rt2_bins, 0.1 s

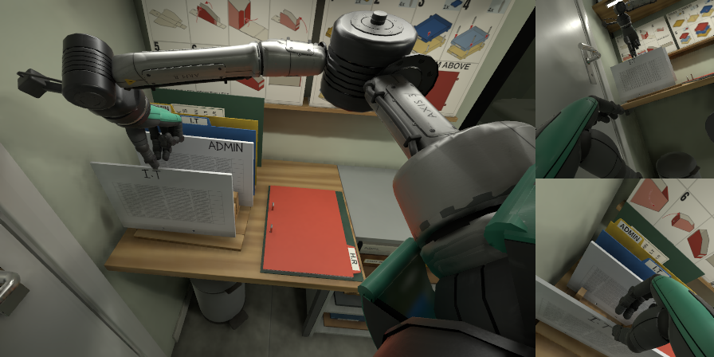R 543 -131 1064, 0 0 -100, 73 -68 0, 14, tips 15 32 125, 23 61 126, 7 62 125, -10 40 66, -22 39 59. L 218 199 780, 44 -68 -59, -62 25 -75, 96, tips 15 12 123, 21 -106 124, 4 -106 125, -13 -107 122, -28 -104 102. Base. Head -38 36. Camera 104 -54 1354, 59 -49 -64, -61 -79 5

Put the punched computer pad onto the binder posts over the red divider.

0 127 128 122 128 128 130 218 128 128 128 128 128 128 128 128 128 128 128 128 128 128 128 128 128 128 128 128 128 0 128 128 128 128 128 128 128 128 128 128 128 128 128 128 128 128 128 128 128 128
